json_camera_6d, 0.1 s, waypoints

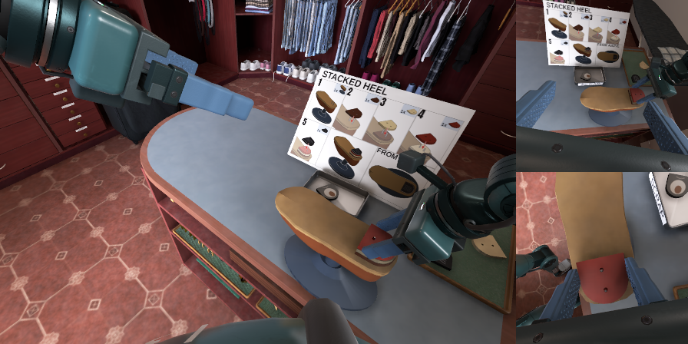R 208 113 429, -34 46 82, 64 -53 56, 57. L -53 -94 267, 68 8 73, 58 55 -60, 110. Base. Camera 571, 0 -73 -69
{"right": {"position": [0.208, 0.113, 0.429], "rotation": [-0.693, -0.712, 0.112, 0.637, -0.532, 0.558], "gripper": 0.057}, "left": {"position": [-0.053, -0.094, 0.267], "rotation": [0.447, -0.831, -0.330, 0.581, 0.550, -0.600], "gripper": 0.110}, "base": [0.000, 0.000, 0.000]}

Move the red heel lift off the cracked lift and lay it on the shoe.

{"right": {"position": [0.207, 0.096, 0.413], "rotation": [-0.686, -0.718, 0.118, 0.647, -0.527, 0.551], "gripper": 0.044}, "left": {"position": [-0.053, -0.094, 0.267], "rotation": [0.447, -0.831, -0.330, 0.580, 0.550, -0.600], "gripper": 0.110}, "base": [0.000, 0.000, 0.001]}
